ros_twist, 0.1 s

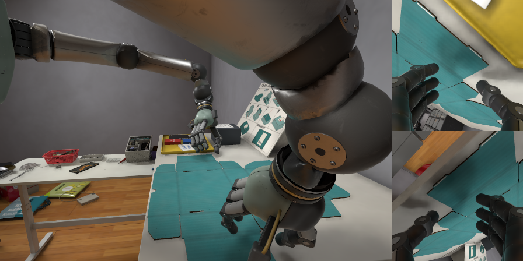R 674 -218 42, 1 57 -82, -82 48 32, 55, tips 0 -38 145, 23 35 146, 0 35 146, -23 35 146. L 672 219 40, 0 -57 -82, 82 47 -32, 56, tips 0 38 145, 23 -36 146, 0 -36 146, -23 -36 146. Base. Camera 538 -509 269, 12 97 -22, 99 -12 -1

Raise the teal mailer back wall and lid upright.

right_twist: {linear: {x: -0.002, y: 0.001, z: -0.050}, angular: {x: 0.00, y: 0.00, z: 0.00}}
right_gripper: {position: 0.055}
right_thumb: {thumb_x: 0.000, thumb_y: 0.000, thumb_z: 0.000}
right_index: {index_x: 0.000, index_y: 0.000, index_z: 0.000}
right_middle: {middle_x: 0.000, middle_y: 0.000, middle_z: 0.000}
right_ring: {ring_x: 0.000, ring_y: 0.000, ring_z: 0.000}
left_twist: {linear: {x: -0.003, y: 0.001, z: -0.037}, angular: {x: 0.00, y: 0.00, z: 0.00}}
left_gripper: {position: 0.056}
left_thumb: {thumb_x: 0.000, thumb_y: 0.000, thumb_z: 0.000}
left_index: {index_x: 0.000, index_y: 0.000, index_z: 0.000}
left_middle: {middle_x: 0.000, middle_y: 0.000, middle_z: 0.000}
left_ring: {ring_x: 0.000, ring_y: 0.000, ring_z: 0.000}
cmd_vel: {linear: {x: 0.000, y: 0.000}, angular: {z: 0.00}}
